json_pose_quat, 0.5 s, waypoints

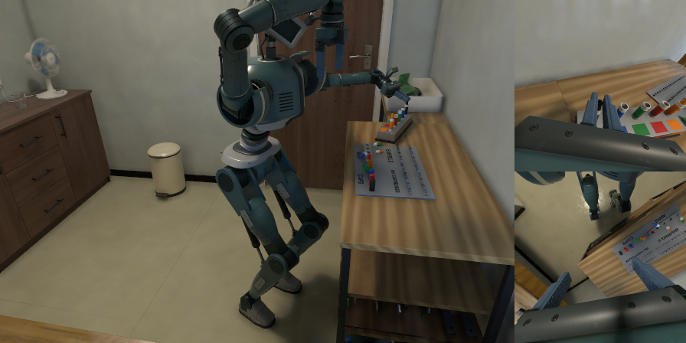R 327 -131 1239, 0 0 -100, 0 100 0, 110. L 347 699 932, 89 -24 -39, -26 -97 0, 10. Base. Camera 820 -1170 1486, -54 71 -45, 81 58 -5
{"right": {"position": [0.327, -0.131, 1.239], "rotation": [0.000, 0.000, 1.000, 0.000], "gripper": 0.110}, "left": {"position": [0.347, 0.699, 0.932], "rotation": [0.073, 0.826, -0.107, 0.548], "gripper": 0.010}, "base": [0.000, 0.000, 0.000]}

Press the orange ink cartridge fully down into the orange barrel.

{"left": {"position": [0.347, 0.698, 0.922], "rotation": [0.073, 0.827, -0.107, 0.548], "gripper": 0.024}}
